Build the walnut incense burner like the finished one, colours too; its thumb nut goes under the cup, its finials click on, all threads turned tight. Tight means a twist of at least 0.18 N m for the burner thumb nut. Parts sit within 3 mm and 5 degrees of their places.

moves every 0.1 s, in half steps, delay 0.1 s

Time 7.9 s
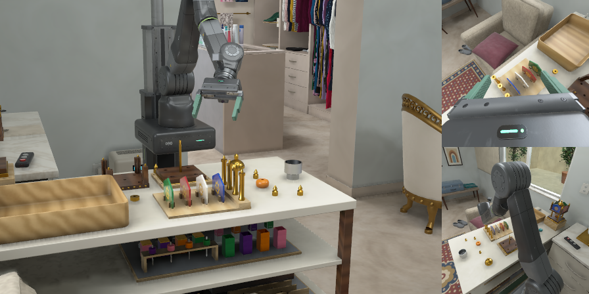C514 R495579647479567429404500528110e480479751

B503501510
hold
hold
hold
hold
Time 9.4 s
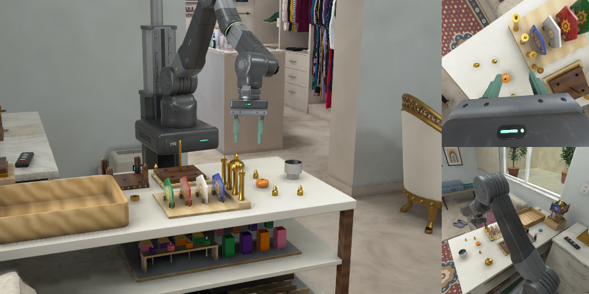C514 R519604660498599489400499506058e495492738

R544588544569484500500
R530574533552488502500
R518558522531492502500
R506538513516496500500
R501522507
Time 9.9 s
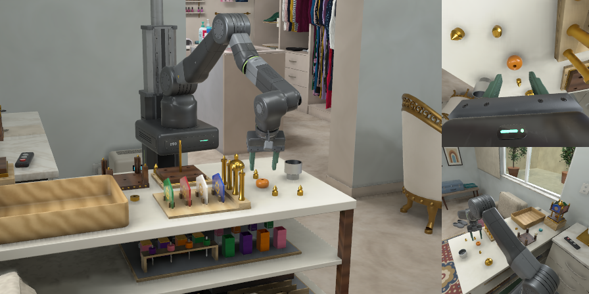C514 R531625670497591541400500492058e506520719

R499508502
R499502502
hold
hold
hold
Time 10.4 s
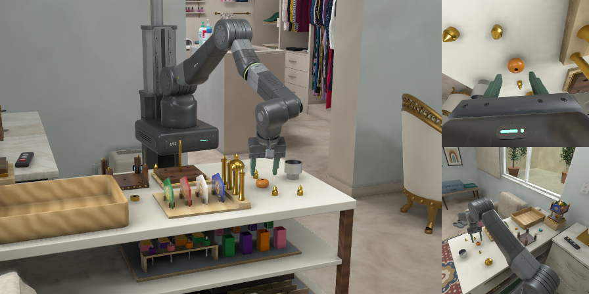C514 R531629670497590543400500492058e507523718

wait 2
R496510500502500501500
R495520501
R495528501
R497530501
R497530501
R499522502
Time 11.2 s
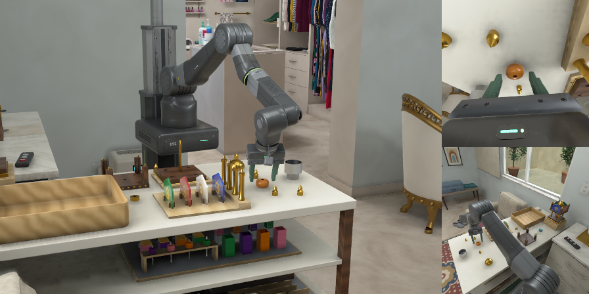C514 R530635670496590544400500492058e508527716

R499510502
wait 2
R499498502500500500460
R499498502500500500460
R499498502500500500460
hold
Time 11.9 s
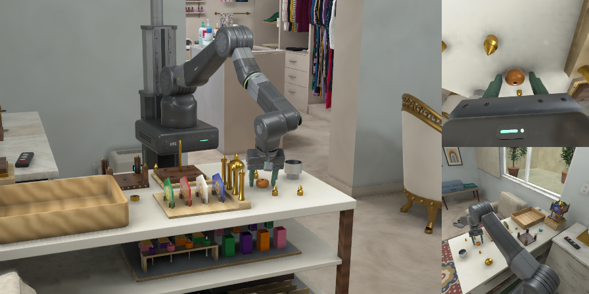C514 R530638670496590544400500492058e508529715

R500498500500500500460
R500498500500498500490
R499500502500498500490
R499500502498500499490
hold
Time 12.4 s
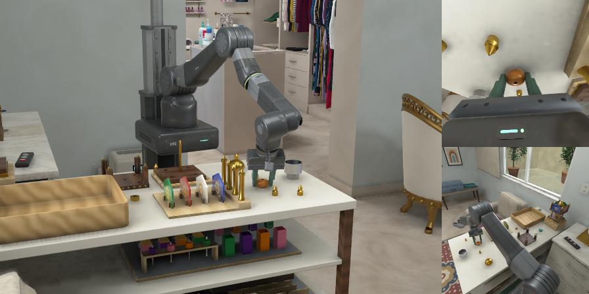C514 R530638670496590544400500491040e508529715

hold
hold
hold
R496476502
R491450504
R473418510
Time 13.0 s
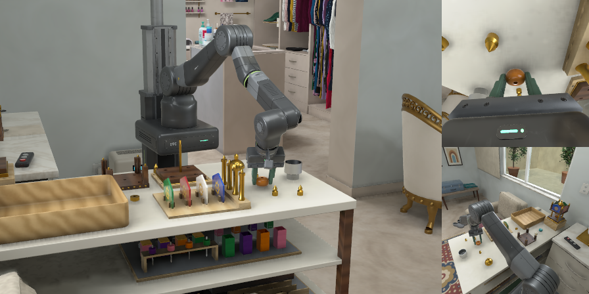C514 R530634670496590544400500491040e508528715

R452400516
R426396525502500501500
R404406531
R390418536
R380430537
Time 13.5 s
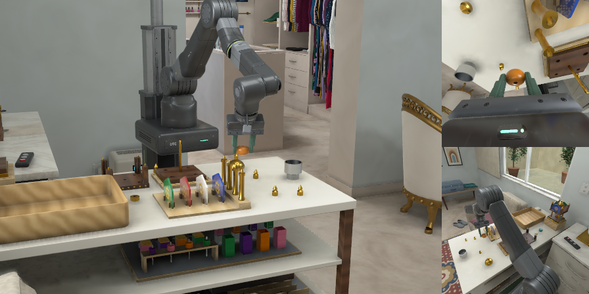C514 R511610676496590544400500491040e496506724

R374444539
R372456540
R372470542
R378484541
R402502531
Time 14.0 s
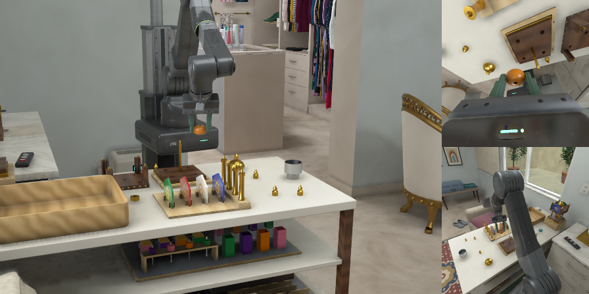C514 R478597687496590544400500491040e477489734

R430516522
R464520511
R485516505
R496508502
hold
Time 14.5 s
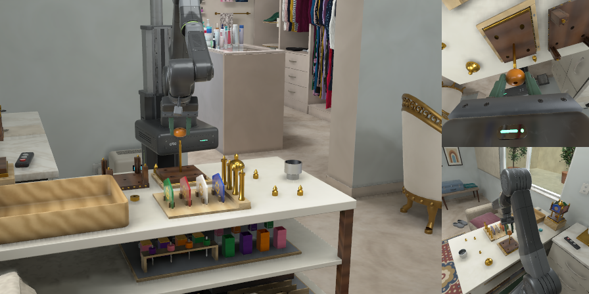C514 R464601690496589544400500491040e470487734

R501498503
hold
hold
hold
hold
R501498503
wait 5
R501508503498500499500
R501514503
R501516503
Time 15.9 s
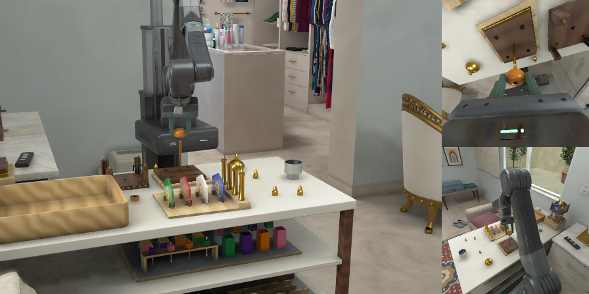C514 R465602691496590544400500491040e470487734

R501514503
R500510504
R501508503
R499504502
hold
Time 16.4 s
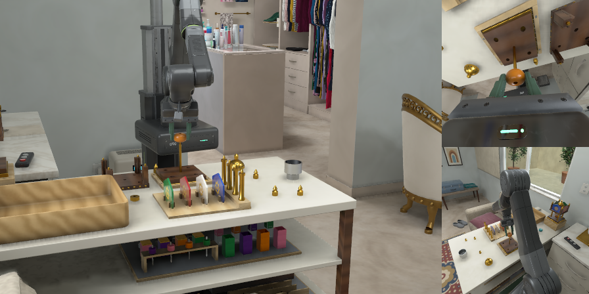C514 R465605691496590544400500491040e470489732

hold
hold
R501516503
R501536503
R502552501
R500560500
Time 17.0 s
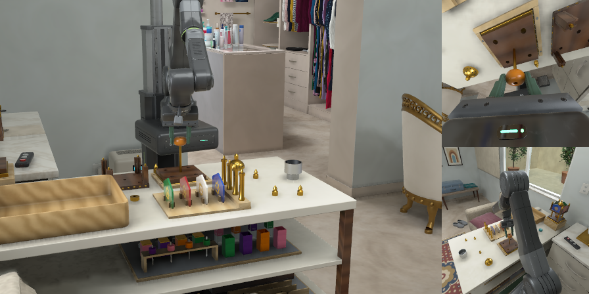C514 R465610691496590544400500491040e471491730

R499562502
R501562503497502501500
R501556503
R501546503
R501532503
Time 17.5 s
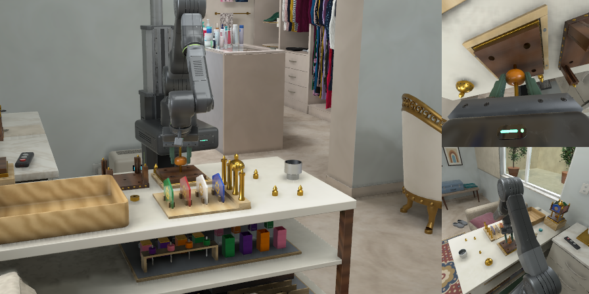C514 R465626691496590543400500492040e472499721

R501520503
hold
hold
R501502503500500500512
hold
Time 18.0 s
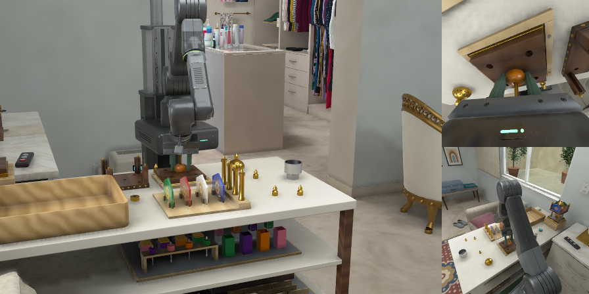C514 R465631691496590543400500492040e473502719

hold
hold
R499498502
hold
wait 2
R501478503
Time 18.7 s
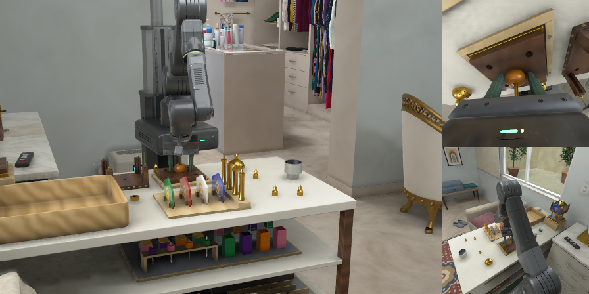C514 R465632691496590543400500492052e473503718

R501456503500500500494
R499426502
R495402501
R483384497497502498500
R471380495494502499500
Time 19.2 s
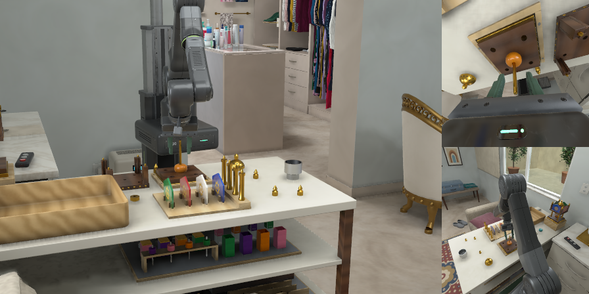C514 R464614691496590543400500492046e471494727

R445392487491504500500
R421414478488508500500
R397454471484510500500
R384492469479512500500
R382524469479512500500
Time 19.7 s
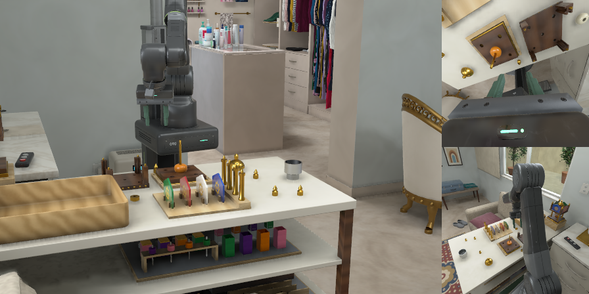C514 R443592685500595532400500499046e460482740

R384546469481510501500
R391562470480510503500
R394568472480510503500
R397574474480508503500
R402580474482508504500
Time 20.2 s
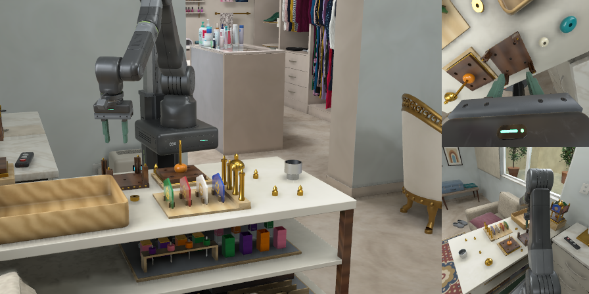C514 R413607676502599514400501509046e444488733

R413580476485508503500
R422576479485508503500
R440562484487506502500
R461546492492504502500
R480528495
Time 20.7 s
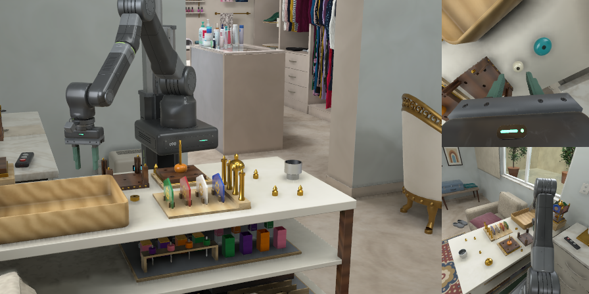C514 R392626670501600502401501515046e429500724

R491516500
R497506501497500501500
hold
hold
hold
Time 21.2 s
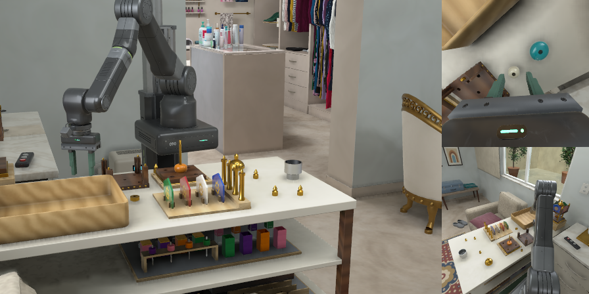C514 R390629669500600500401500516046e427503722

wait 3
R505508503
R507520504502502501500
R507528504
R503532502
R501530503
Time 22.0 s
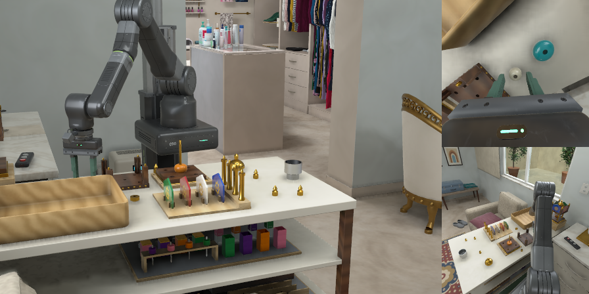C514 R391634670500600501401500517046e427505720

R501522503
R501510503
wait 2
R501498503500500500460
R501498503500500500460
R501498503500500500460
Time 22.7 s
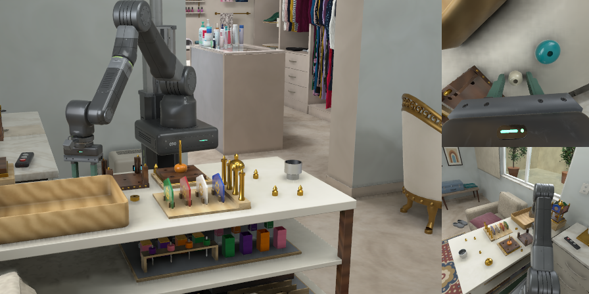C514 R391638670500600501401500517046e426508718

hold
R502498501498500499460
hold
hold
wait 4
R510480506
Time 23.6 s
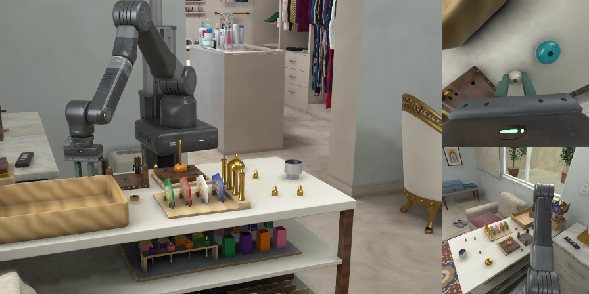C514 R391638670500600500401500517028e426508718

R526458510
R557440517
R587432524
R607426531
R614426535
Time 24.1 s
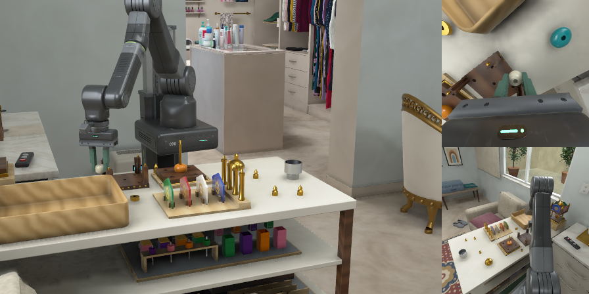C514 R405625674500600500401500517028e435498724

R618430535
R621434534
R623438535
R624442536
R624450536
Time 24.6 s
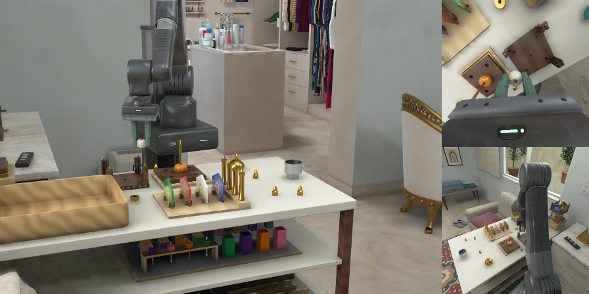C514 R438607683500600500401500517028e454481741

R619458533
R597476528
R570494522
R541506512
R518510505
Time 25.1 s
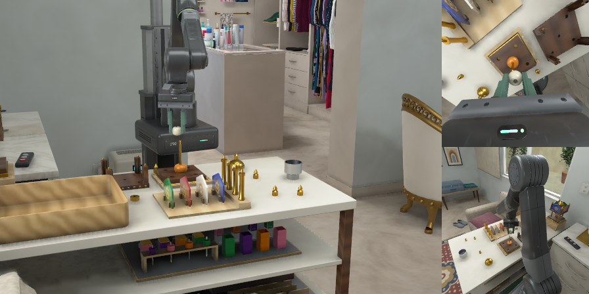C514 R464601690500600500401500517028e466475754

R503508502
hold
hold
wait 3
R499506502
R499514502499498502500
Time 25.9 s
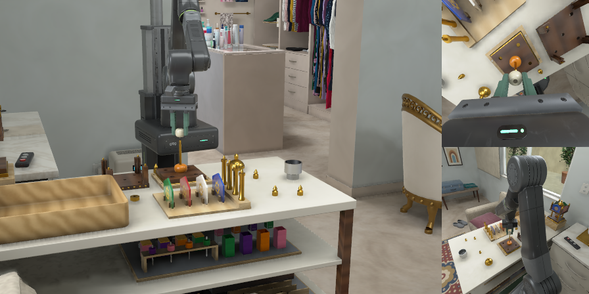C514 R465602690500600500401500517028e467475753

R499516502
R501514503
R501510503
R499508502
hold
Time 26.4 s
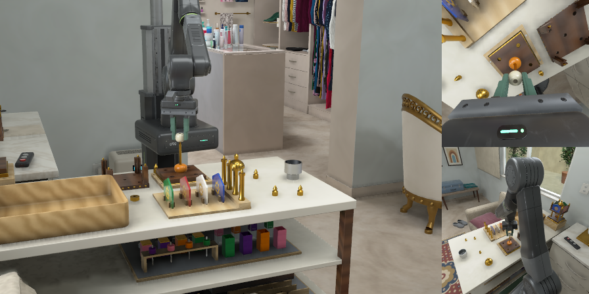C514 R465606690500600500401500516028e468477750

hold
R501498503
hold
R501502503
R499518502
R499536502
R500552500
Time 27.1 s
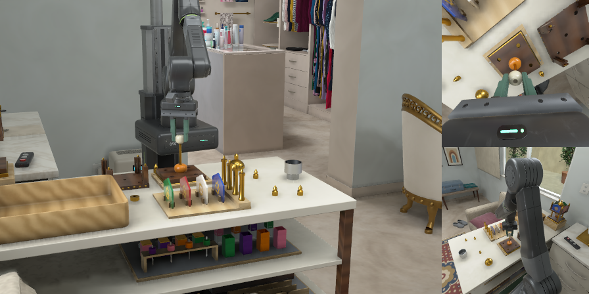C514 R464608690500600500401500516028e468477749

R502558501
R501556503
R501548503
R499534502
R499520502
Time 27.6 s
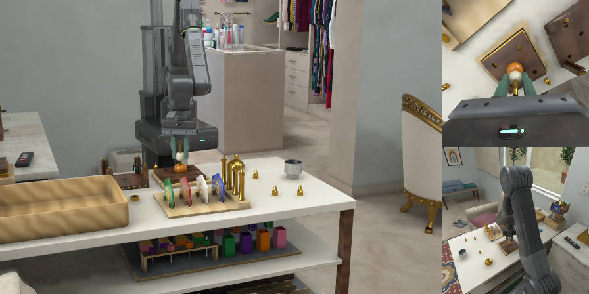C514 R465623690500600500401500516028e471485738

R499508502
hold
hold
R501502503500500500512
hold
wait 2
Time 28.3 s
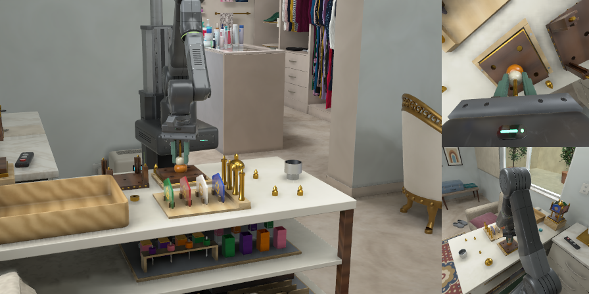C514 R464625690500600500401500516028e471486736

hold
hold
hold
hold
R499476502
R499450502500500500518
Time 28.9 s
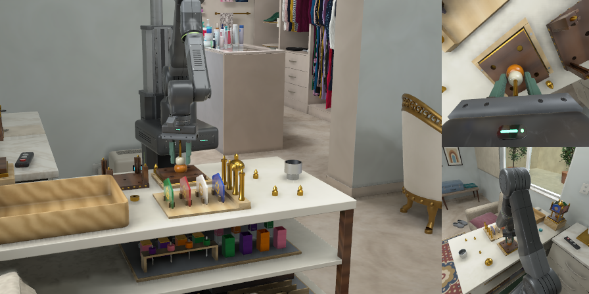C514 R465626690500600500401500516040e471486735

R495420501
R488398498
R468390491500498500500
R446398485502496501500
R414426474502494501500
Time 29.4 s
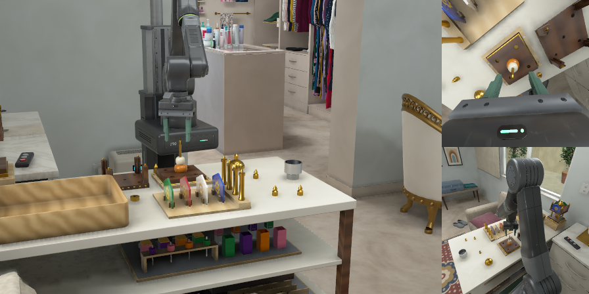C514 R461604689500600499401500515058e466476751

R386456465500490500500
R373490460500490500500
R373514460500490500500
R375534461500490500500
R377548462499490502500
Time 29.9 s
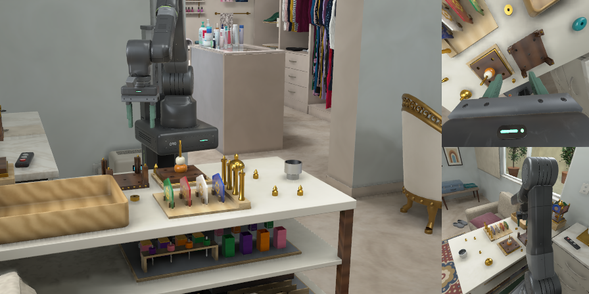C514 R432594680500600500400500507058e453477748

R378558463499490502500
R383562463499490502500
R386568465499490502500
R388572466499492502500
R394574467499492502500
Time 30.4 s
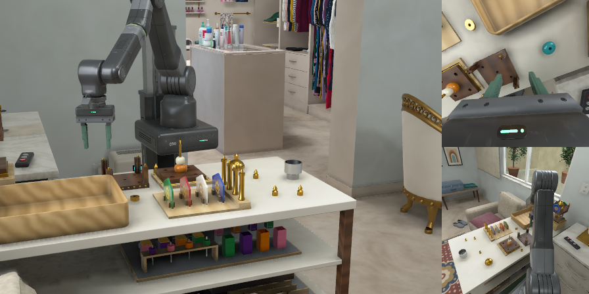C514 R399610669501600500400501497058e435492731

R404572471499492502500
R426560476499494502500
R447546484499496502500
R471530490
R488518498
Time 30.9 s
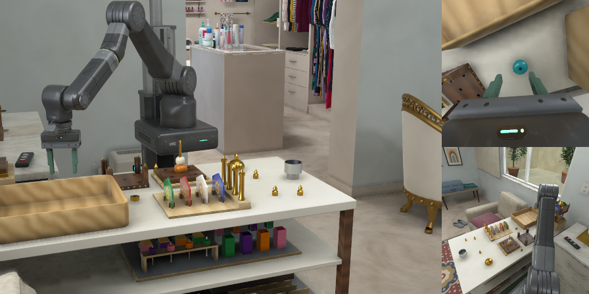C514 R376627661500600501400500491058e420510719

R497508501
hold
hold
hold
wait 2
R500508500500498500500
